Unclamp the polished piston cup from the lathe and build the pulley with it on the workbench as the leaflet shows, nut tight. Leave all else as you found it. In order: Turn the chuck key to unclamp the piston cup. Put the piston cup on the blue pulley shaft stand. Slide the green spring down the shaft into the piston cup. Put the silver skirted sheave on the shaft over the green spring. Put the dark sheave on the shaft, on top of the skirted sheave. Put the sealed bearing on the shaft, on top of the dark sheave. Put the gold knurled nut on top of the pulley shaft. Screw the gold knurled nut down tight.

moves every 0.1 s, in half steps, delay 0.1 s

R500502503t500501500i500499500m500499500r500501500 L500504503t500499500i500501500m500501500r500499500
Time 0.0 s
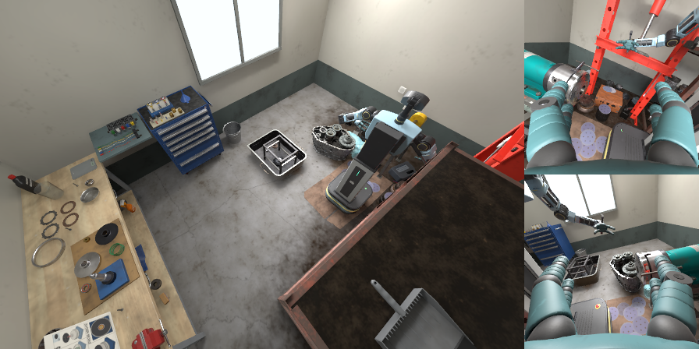C558 R859876534440507580579522557112t519434631i519566631m481566631r481434631e831839460 L767884636576512436442467425112t519566631i519434631m481434631r481566631e687838620

R501502508497500500500t500505500i500495500m500495500r500505500 L506504492500506503500t500488500i500512500m500512500r500488500
R502502520492498504500 L519506474502514507500t500488500i500512500m500512500r500488500
R504502537485496506500t500504500i500496500m500496500r500504500 L534506448506526515500t500489500i500511500m500511500r500489500
R507502552478494508500t500502500i500498500m500498500r500502500 L553508422512538523500t500489500i500511500m500511500r500489500
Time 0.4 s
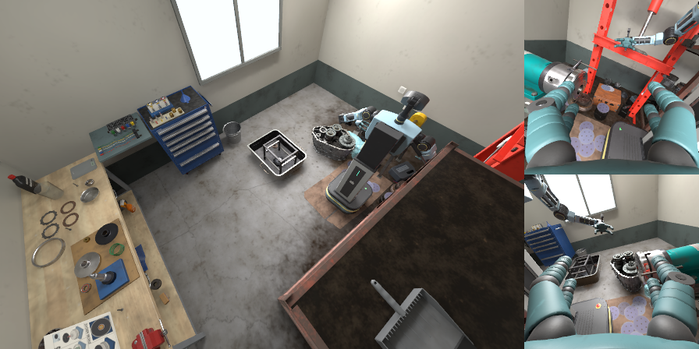C558 R859876536439509579578525557105t519439631i519561631m481561631r481439631e832839461 L769884632571515432439466429092t519554631i519445631m481445631r481555631e687838621

R510500567472494509500t500512502i500481503m500481503r500519503 L564508405523546529500t500489500i500511500m500511500r500489500
R513498580465496508500t500502500i500497500m500497500r500503500 L572504398535548533500t500489500i500511500m500511500r500489500
R517494588462498508500t500517502i500473502m500473502r500527502 L577498405546544532500t500489500i500511500m500511500r500489500
R520488590461500507500t500496499i500507498m500507498r500493498 L579490418556538530500t500489500i500511500m500511500r500489500
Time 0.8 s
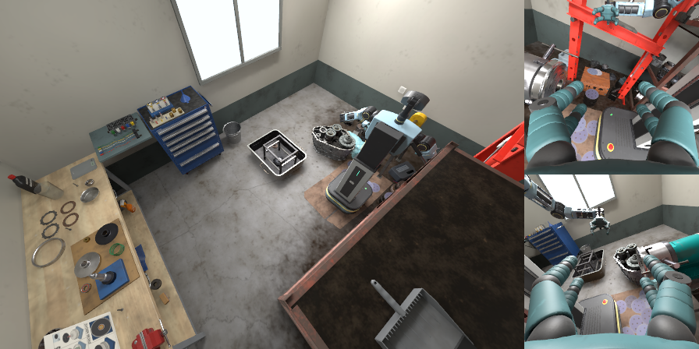C558 R860876547436519575575538554085t519448633i519549633m481549633r481451633e836838467 L779885616549536420428465440066t519540631i519458631m481458631r481542631e692837625

R520484590462502505500 L584480434564526523500t500496500i500510500m500510500r500490500
R522480590462504503500i500514497m500514497r500486497 L589466451570514515500t500496500i500505500m500505500r500495500
R522478584465508502500 L593448464574502503500t500499500i500501500m500501500r500499500
R521476579469508500500 L597430478575490493500t500487497i500517496m500517496r500483496
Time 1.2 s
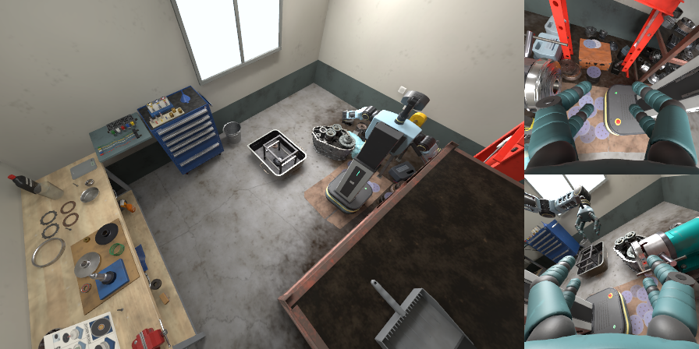C558 R864874561436531570574551544098t519443632i519557631m481557631r481443631e842837476 L792882607534567434424479439052t519534631i519466632m481466632r481534632e699835630

R520476568472510500500 L591416486567482484500t500497499i500504499m500504499r500496499
R518478558477510500500 L580412493554480477500t500487497i500521495m500521495r500479495
R514482547483508499500 L562422496542480477500t500505501i500494501m500494501r500506501
R510486536487506497500 L545438498529484480500
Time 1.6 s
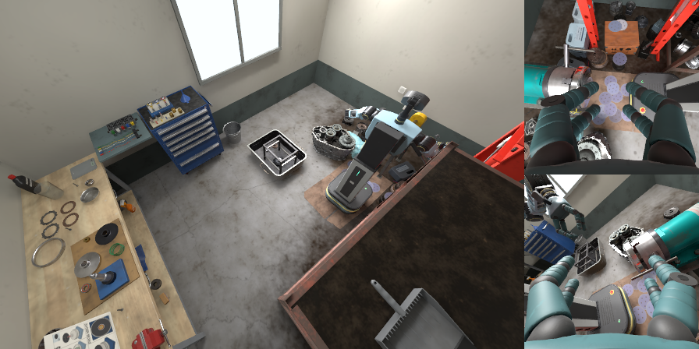C558 R867870570439541568575557533099t519442632i519558631m481558631r481442631e846835482 L806869606545581463429507430029t519524630i519479629m481479629r481521629e705834633

R507490523491504498500 L528458500517488485500
hold
hold
hold
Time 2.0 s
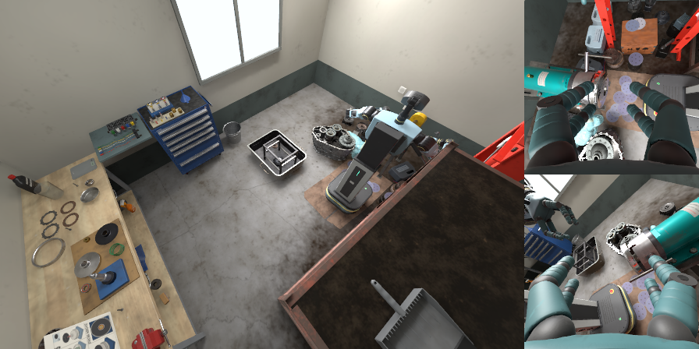C558 R868869573441544568576557530099t519442632i519558631m481558631r481442631e847834483 L809863606552580471434517427047t519532631i519469631m481469631r481531631e706834633

hold
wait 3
R499504502 L497506503
hold
R497504503
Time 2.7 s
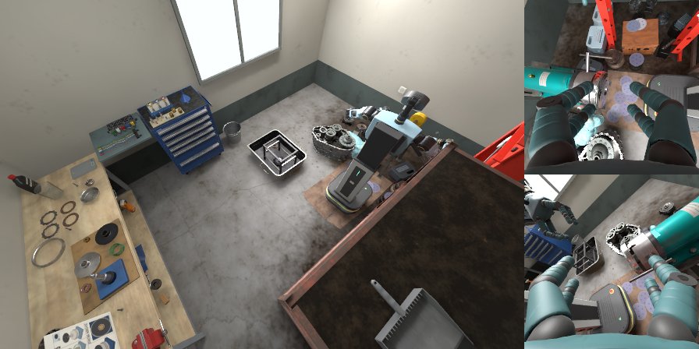C558 R868869573441544568576557530099t519442632i519558631m481558631r481442631e847834483 L809864606552580471434517427047t519532631i519468631m481468631r481532631e706834633

hold
hold
hold
B501501499
B509506496
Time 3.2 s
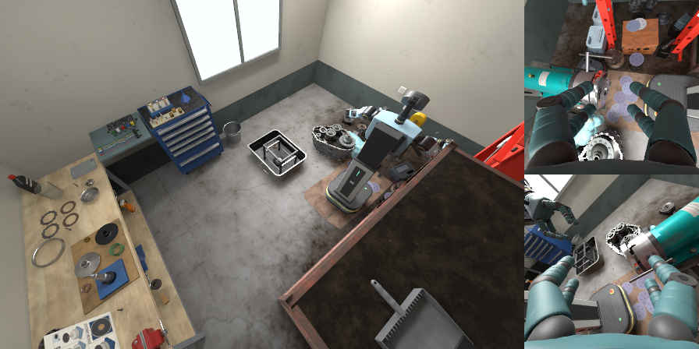C558 R868869573441544568576557530099t519442632i519558631m481558631r481442631e846834483 L809864606552580471434517427047t519532631i519468631m481468631r481532631e706834633

B523513490
R502504507 B535521484
B541524482
B539523483
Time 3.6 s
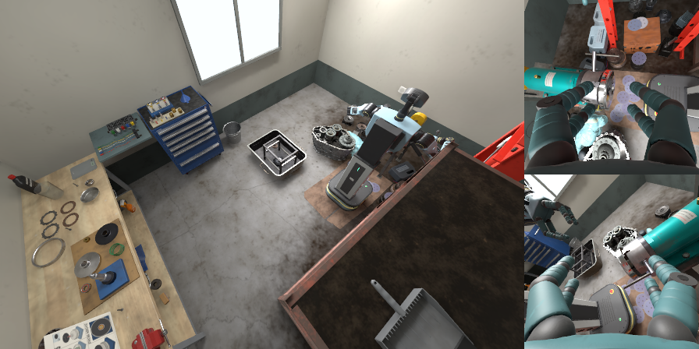C558 R874869582444544570578557527099t519442632i519558631m481558631r481442631e849834494 L817864617551580469431517430047t519532631i519468631m481468631r481532631e715834649

B530517487
B516509492
hold
hold
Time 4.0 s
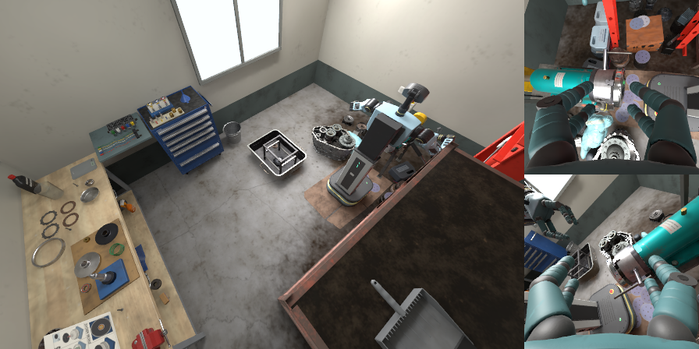C558 R879869589446544572578557525099t519442632i519558631m481558631r481442631e852834500 L823864625550580467429517431047t519532631i519468631m481468631r481532631e721834659

hold
hold
hold
hold
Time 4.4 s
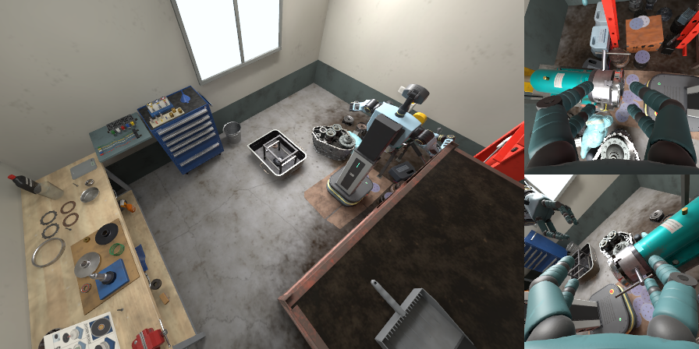C558 R879869588445544572578557525099t519442632i519558631m481558631r481442631e852834501 L823864624550580468429517431047t519532631i519468631m481468631r481532631e721834659

hold
hold
hold
hold
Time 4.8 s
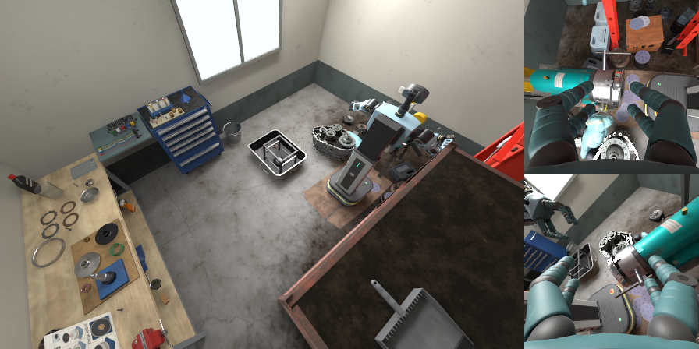C558 R879869588446544572578557525099t519442632i519558631m481558631r481442631e852834501 L823864624550580468429517431047t519532631i519468631m481468631r481532631e721834659

hold
R500504503
R500512503e499508489 L500512503e506512499
R500526503e499522489 L500526503e506526499
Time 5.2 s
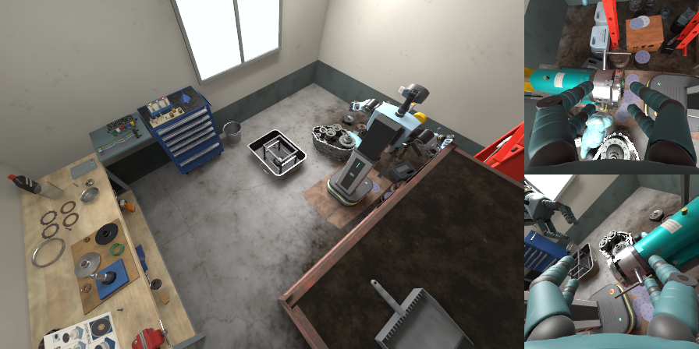C558 R879869588446544572578557525099t519442632i519558631m481558631r481442631e852834501 L823864624550580468429517431047t519532631i519468631m481468631r481532631e721834659

R500544503e498538490 L500546503e506542499
R502560504e498550493 L499562504e505554497
R502570504e498556493 L500570503e504560495
R503568503e499556492 L500568503e505562497
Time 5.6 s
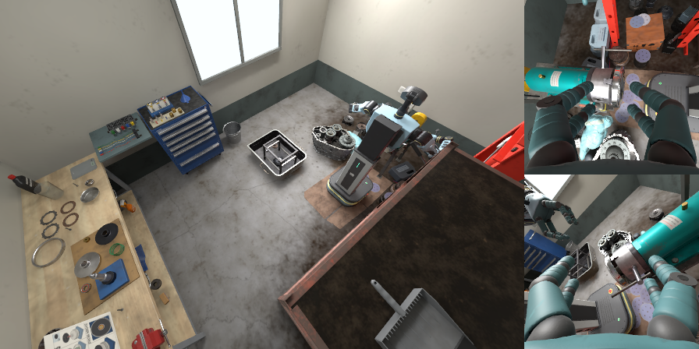C558 R879877588446544572578557525099t519442632i519558631m481558631r481442631e852841501 L823872624550580468429517431047t519532631i519468631m481468631r481532631e721841659

R502564501e499556489 L500562503e507560498
R502558501e499556489 L500560503e506560499
R500558503e499556489 L500558503e506560499
R500560503e499556489 L500560503e506560499
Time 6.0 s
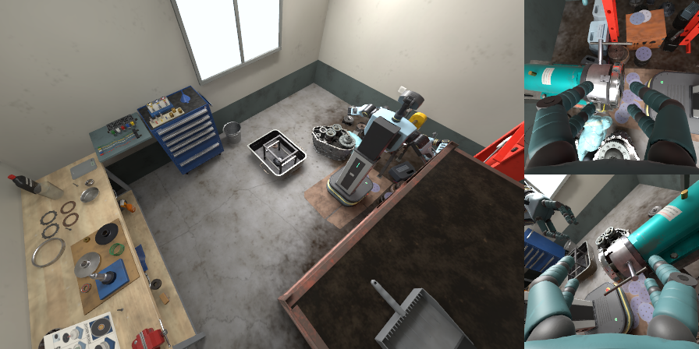C558 R879886588446544572578557525099t519442632i519558631m481558631r481442631e852850501 L823881624550580468429517431047t519532631i519468631m481468631r481532631e721850658

R500562503e498556490 L500560503e506560499
R500560503e499556489 L500560503e506558499
R500558503e499556489 L500560503e506558499
R500554503e499554489 L500556503e507558501
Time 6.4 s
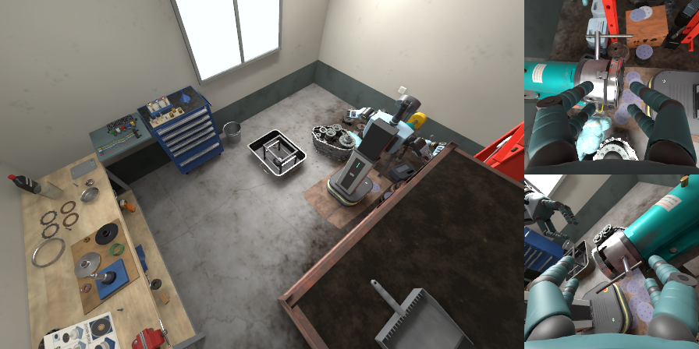C558 R879895588446544572578557525099t519442632i519558631m481558631r481442631e852859501 L823890624550580468429517431047t519532631i519468631m481468631r481532631e721859658

R502546501e501552486 L500546503e509556502
Re500536487 L500530503e509540502
hold
R500508503
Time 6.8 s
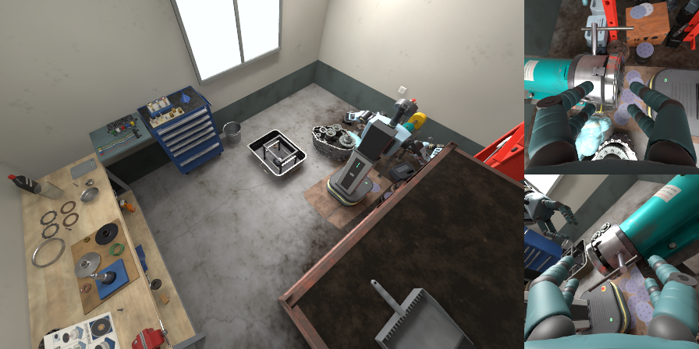C558 R879900588446544572578557525099t519442632i519558631m481558631r481442631e852866500 L823895624550580468429517431047t519532631i519468631m481468631r481532631e721866659

hold
hold
hold
hold
R491516505500498497500 L502526507
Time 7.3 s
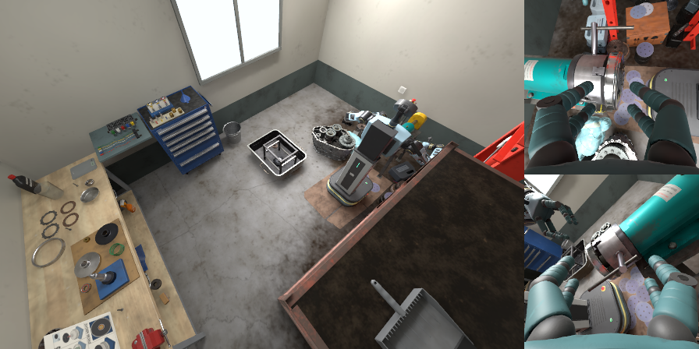C558 R879901588446544572578557525099t519442632i519558631m481558631r481442631e852866500 L823895624550580468429517431047t519532631i519468631m481468631r481532631e721866659

R479532506501498496500 L505550509
R464554507501496493500 L510576513
R454568506502496491500 L513592513
R453568511502496491500 L516590505500498500500
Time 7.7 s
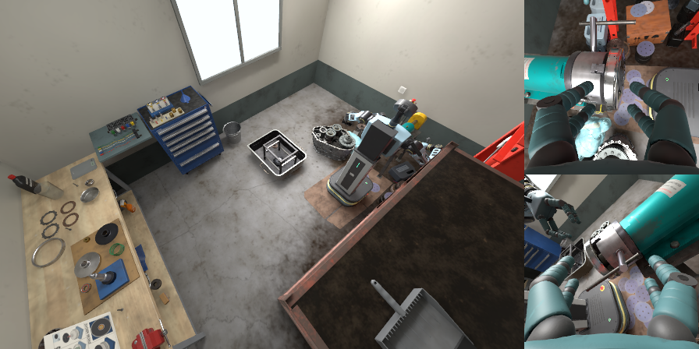C558 R875905588446545571579555526099t519442632i519558631m481558631r481442631e850868500 L824902625550580467429517431047t519532631i519468631m481468631r481532631e721868657

R455560515501496493500 L520580498
R462548521 L520564491
R469538526500498497500 L520550491t500495500i500505500m500505500r500495500
R473530527 L513534493
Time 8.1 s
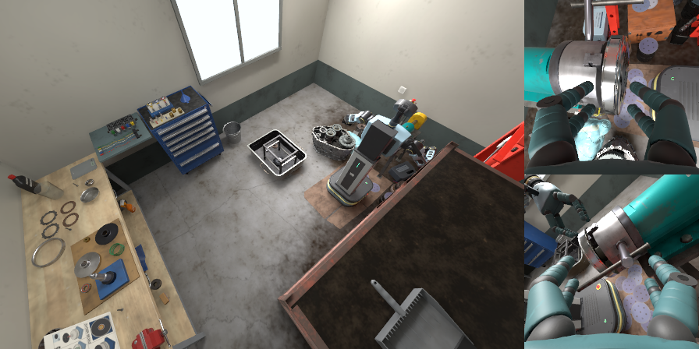C558 R868914590446546570581552528099t519442632i519558631m481558631r481442631e847872500 L827914625551580468430517431047t519532631i519468631m481468631r481532631e723872654

R479524526503498497500 L508520496t500495500i500505500m500505500r500495500
R488520518510492488500 Lt500495500i500505500m500505500r500495500
R498518509520484475500 Lt500495500i500505500m500505500r500495500
R506520502532472457500 Lt500495500i500505500m500505500r500495500
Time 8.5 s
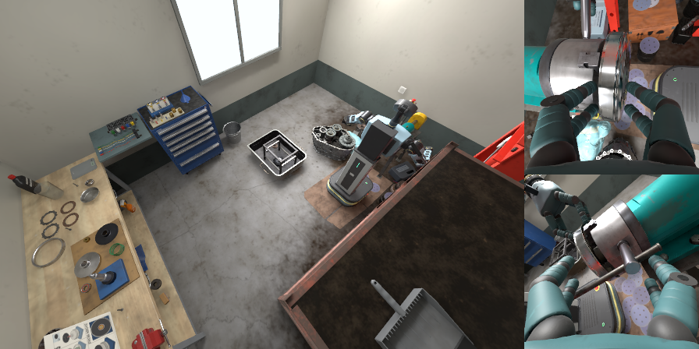C558 R865918594446546570582548531099t519442632i519558631m481558631r481442631e845873502 L828917624551580468430517431034t519525631i519474631m481474631r481526631e724873653

R511522499542464444500 Lt500495500i500505500m500505500r500495500
R514526498550458435500 Lt500498500i500499500m500499500r500495500
R518526499552454432500r500503501 Li500501500m500501500r500499500
R520522504557452426500r500505502 Lt500491497i500515495m500515495r500487496
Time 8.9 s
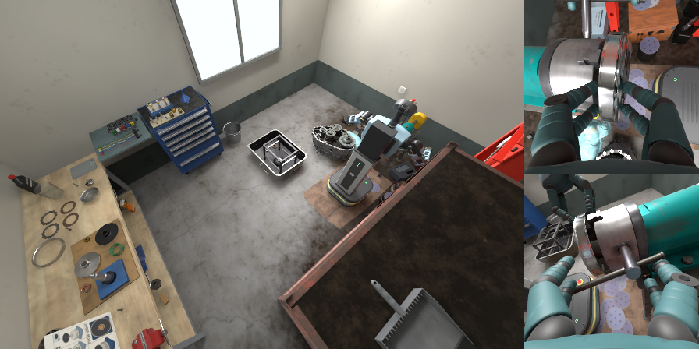C558 R866921593446546570583517553101t519442632i519560630m481558631r481438630e845874505 L828917623551580468430517431030t519522631i519475631m481475631r481521631e724873653

R522520505557450426500i500497501r500506502 Lt500482493i500530488m500530488r500474489
R524518509557450426500r500507502 Lt500476489i500538480m500538480r500466481
R525514510556450424500i500497501r500509502 Li500536481m500536481
R526512513556452424500 Lr500467482
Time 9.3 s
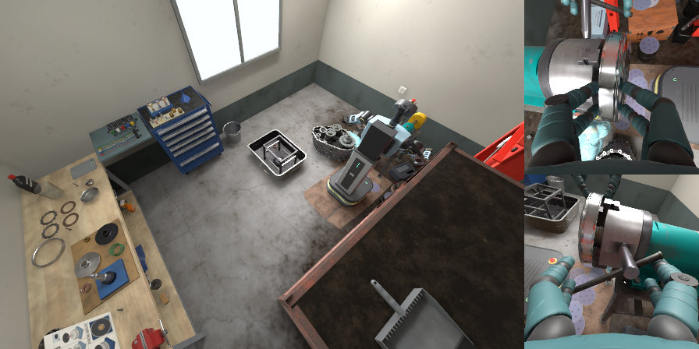C558 R869923594446546571565470570100t519442632i519559631m481558631r481437630e845874510 L828917623550580468429517431025t519519630i519478631m481478631r481519630e725873653

R526510516556452424500r500511502 Lt500478490
R526506519556452424500e516488521
R526502521555452426500r500512502
R525498523555452426500r500513503
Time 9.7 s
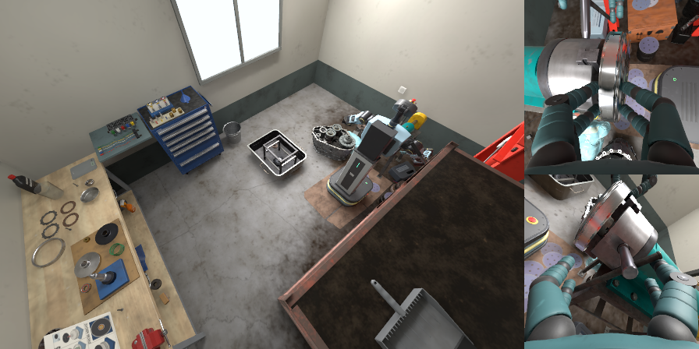C558 R872925595446546571528431566099t519442632i519558631m481558631r481437630e847873515 L828917623550580468429517431025t519519630i519479631m481478631r481519630e725873653

R525494523556452427500r500514503
R524490524557452426500i500499500r500515503
R523486526557452426500i500501500r500516503
R519484528556452424500r500517503
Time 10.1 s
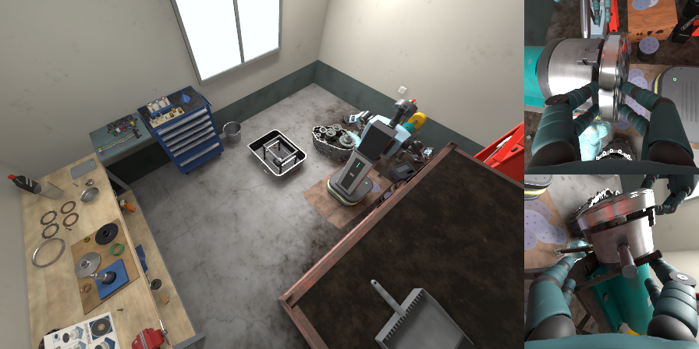C558 R875924598446546570484412545098t519442632i519557631m481558631r481438630e848871520 L828917623550580468429516431025t519519630i519478631m481478631r481519630e725873653

R516480525555452426500r500517503
R511478524556452427500r500517503
R508476525556452427500r500517503
R504474524557452426500r500517503
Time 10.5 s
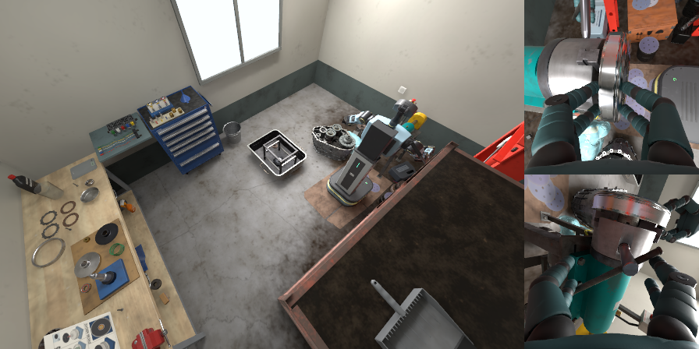C558 R877922600446546570444418511100t519442632i519558631m481558631r481441630e849870522 L828917623550580468429516431025t519519630i519478631m481478631r481519630e725873653

R500474523558454428500r500516503
R496476520550458438500
R495480516541466449500
R494486513528476466500
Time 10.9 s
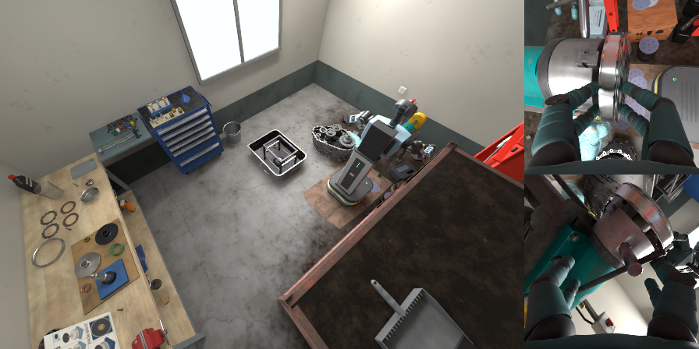C558 R878918603447547570420445476100t519442632i519559631m481558631r481444631e849870522 L828917623550580468429516431025t519519630i519478631m481478631r481519630e724873653

Ri500499500r500512503
hold
Ri500498500r500511502
Rr500510502
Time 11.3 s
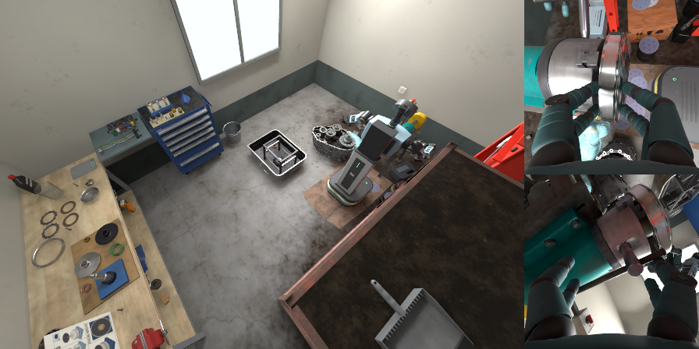C558 R878917603447547571417456466101t519442632i519559631m481558631r481444632e849870521 L828917623550580468429516431025t519519630i519478631m481478631r481519630e724873653

Ri500498500
Ri500498500r500509502
R499500504495502506500r500509501
R503500500489506514500i500498500r500509501
R515492484487508516500r500508501
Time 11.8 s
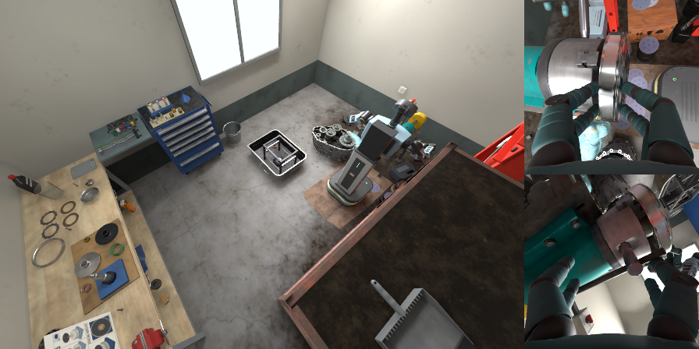C558 R878917603447547571417453468099t519442632i519558631m481558631r481446632e849870521 L828917623550580468429516431025t519519630i519478631m481478631r481519630e724873653

R526484467489508517500r500506501e517486473
R529484454487510523500i500501500r500503500
R520494449481512536500t500505499i500493500m500494500r500499499
R502512456473518553500t500511500i500487501m500488500r500495499
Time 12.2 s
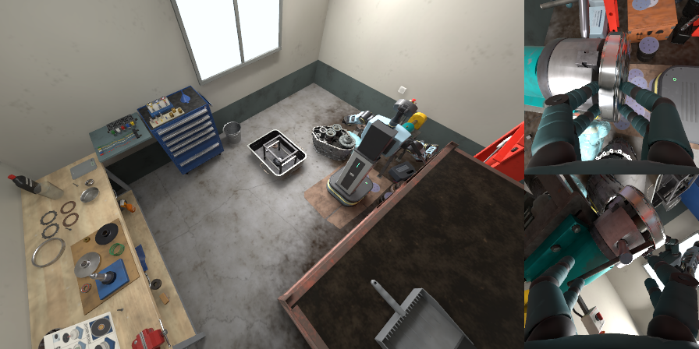C558 R881914597445545570422441477096t519444631i519556631m481557631r481450632e851868519 L828917623550580468429516431025t519519630i519478631m481478631r481519630e724873653

R490526461466522565500t500511500i500487500m500488500
R479534465461524574500t500512500i500488500m500488500r500496499
R475538467458526577500t500511500i500489500m500488500
R474540469457526579500t500511500i500488500m500488500
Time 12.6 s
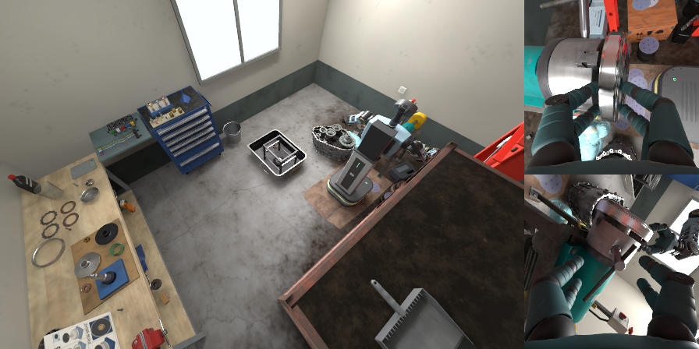C558 R878918591439536570448415499066t519459631i519541631m481542631r481445631e851868520 L828917623550580468429516431025t519519630i519478631m481478631r481519630e725873653

R471540469457526579500t500511500i500489500m500488500
R471540469457526579500t500506499i500491499m500491499r500512501
R472540467459526580500t500504500i500496500m500496500r500505500
R472540467460528578500m500498500r500511500
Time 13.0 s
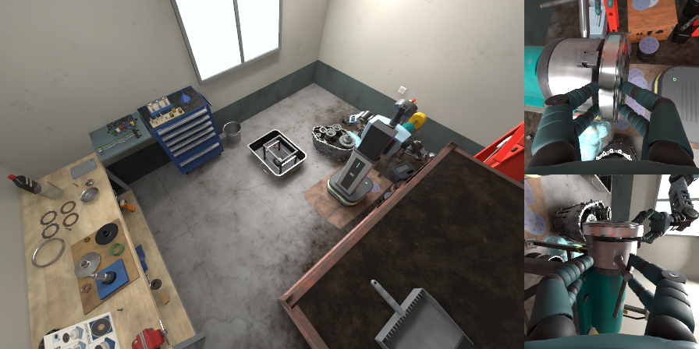C558 R874924585436525572490404524046t519468631i519530631m481531631r481451632e850868524 L828917623550580468429516431025t519519630i519478631m481478631r481519630e725873653

R470538468458528577500r500510499e493508505
R468538469457526579500r500511500e484522482
R469538472457526579500r500511500e481526479
R468536482460526578500t500504499i500494499m500494499r500505500e470538461
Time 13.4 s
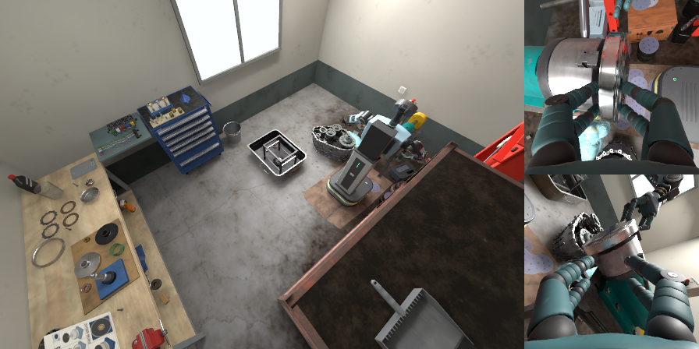C558 R869929580439515578535417543045t519469631i519530631m481531631r481462631e849870524 L828917623550580468429516431025t519519630i519478631m481478631r481519630e725873653

R464532494460526578500t500500499i500501500m500500501r500503500e450554434
R456522510460526578500t500499500i500501500m500501500r500505500e431564416
R448516523460526578500e419564412 Lt500479491
R446508531461528577500e418554421
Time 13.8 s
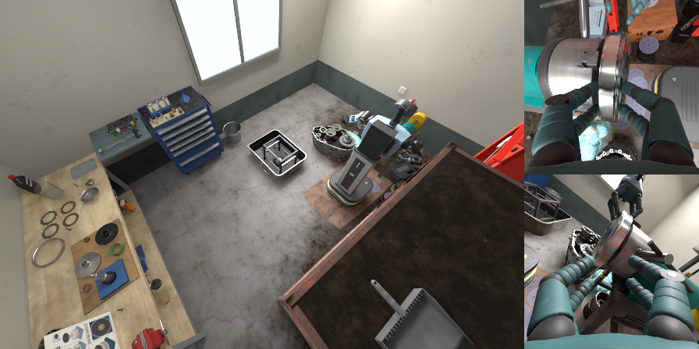C558 R862933581445507583570449550044t519469631i519530631m481530631r481467631e840878515 L828917623550580468429516431025t519519630i519479631m481478631r481519630e725873653

R447506537461528574500e421544429
R450504539466524565500
R455504543472520554500
R461506548483514537500
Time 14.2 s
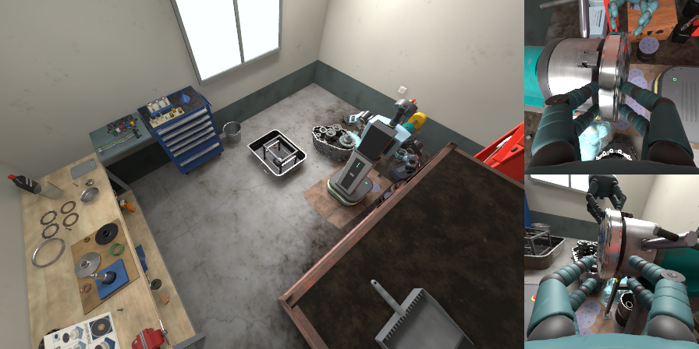C558 R855933587454506589588488546045t519469631i519530631m481530631r481469631e829884506 L828917623550580468429516431025t519519630i519479631m481478631r481519630e725873653

R467506553490508522500t500505500i500495500m500495500r500505500
R473506553
R478506546t500505500i500495500m500495500r500506500
R485504531t500505500i500495500m500495500r500506500
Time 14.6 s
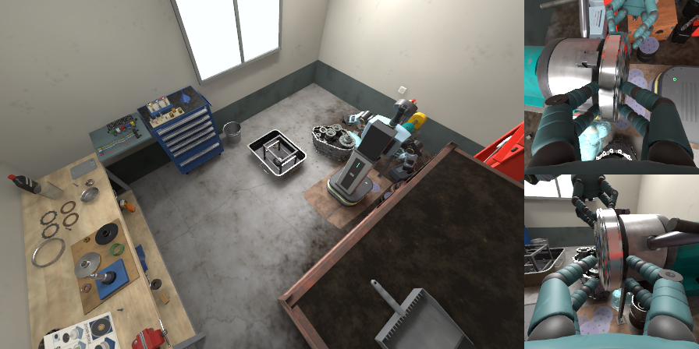C558 R850933594457505590590499543036t519474631i519526631m481526631r481473631e826886509 L828917623550580468429516431025t519519630i519479631m481478631r481519630e725873653

R492504519t500505500i500495500m500495500r500506500
Rt500505500i500495500m500495500r500506500
Rt500505500i500501500m500501500r500506500
Rt500504499i500493498m500493498r500507498
Rt500513495i500478492m500478492r500521492
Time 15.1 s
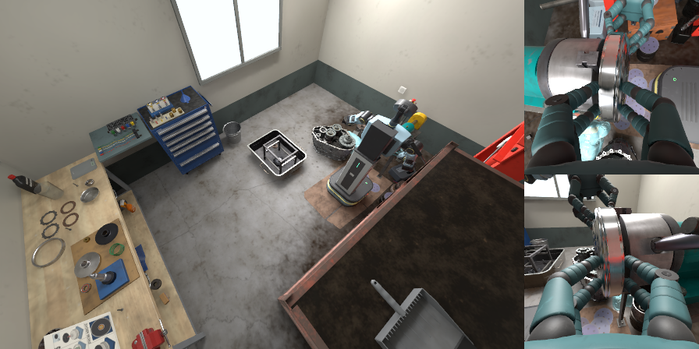C558 R849934596457505590590499543028t519479631i519523631m481524631r481479632e825886509 L828917623550580468429516431025t519519630i519479631m481478631r481519630e725873653

Rt500521491i500466484m500465484r500532484
Rt500523490i500463481m500463481r500535481
Rt500522490
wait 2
R499502502497502503500 L500500503499498502500
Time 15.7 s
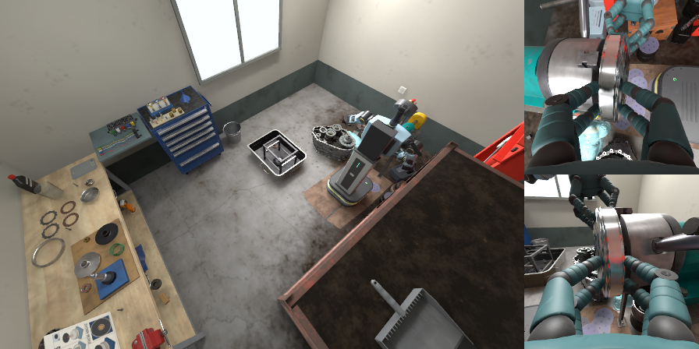C558 R849934596456505590590499544024t519481630i519522631m481522631r481481631e825886510 L828917623550580468429516431025t519519630i519479631m481478631r481519630e725873653

R497502500496500505500 L499500502496498505500
R493500497496500505500 L494498498
R488500493 L488498493
R480500486 L482498488
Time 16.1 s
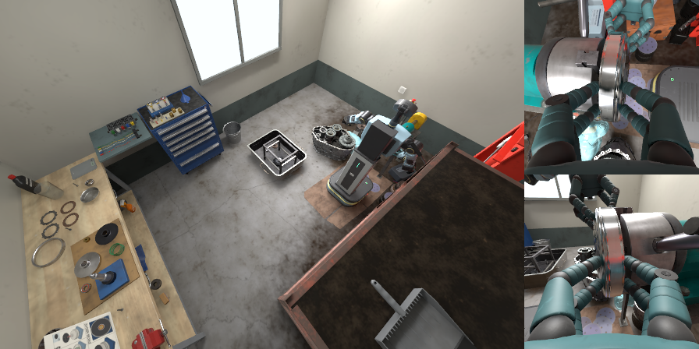C558 R848933596456506589590501544024t519481630i519521631m481522631r481481631e825886508 L827917623548581467429514431025t519519630i519479631m481478631r481519630e725873653

R477500484 L475500483
R472502480 L472500480500500500500
R471502479501502498500 L469502478499502502500
R469500478505502494500 L466502472497508503500
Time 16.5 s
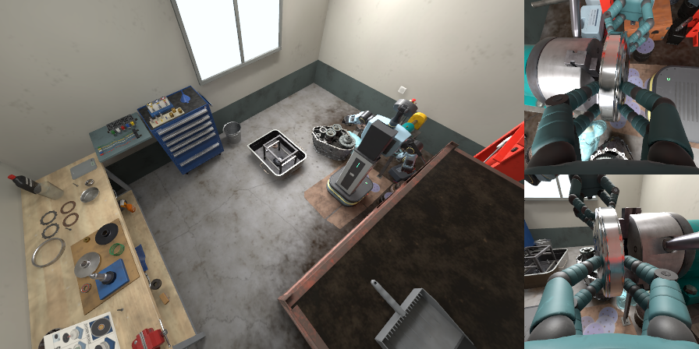C558 R844933593456506590590501544024t519481630i519521631m481522631r481481631e821887503 L823917620548581466429514431024t519519630i519479631m481478631r481519630e721872653

R469498478509502489500 L463502470495516506500
R471496479514502486500 L462502467494522508500
R473494483517502483500 L464504465491526511500
R474494484515502481500 L467504468493526512500t500480492r501469484
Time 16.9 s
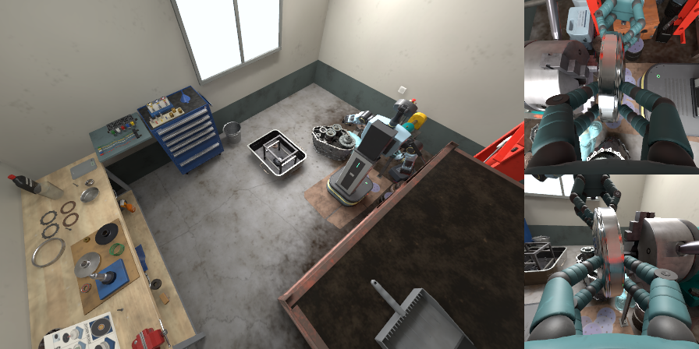C558 R839932589456504590590491544024t518480630i519521631m481522631r481481631e817887499 L817917614541582459422509439020t519518629i519481630m481481630r481517629e720871653

R476494486515502481500 L470504471494526511500
R480494486515502481500 L474506474496526512500
R483496489517502483500t500522491i500465481r500532483 L479508475496526512500i501528484m501528484r501472485
R487496494517502483500 L485508480498524512500i501525486m501525486r501471485
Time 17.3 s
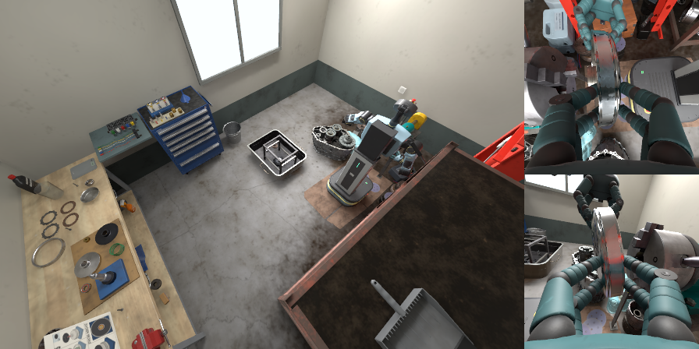C558 R836931586457501590588477542024t518480630i519521631m481523631r481481630e813888496 L812918609528583451413500451011t519516629i519489627m481488627r481515629e722871654

R490496497514502486500 L489508486500522510500
R492496501510502488500 L492508488501518508500i501520489m501520489
R493496502509502492500 L496506492499514507500
R495498503507502495500e494498488 Li501516492m501517492r501473485
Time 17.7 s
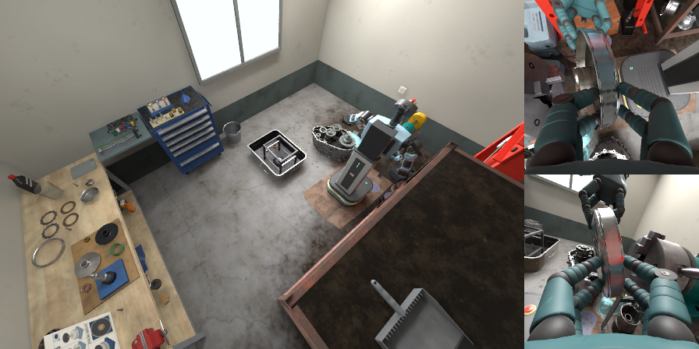C558 R835930585457499590585467541024t518480630i519521631m481523631r481481630e812888496 L810919607517584448408494462003t519513628i519493625m481493625r481512628e726872654

L501504498
L502502501501500498500t500489495i501513493m501514493r501479487
Li501513493m501514493r501479487
Li501513493m501514493
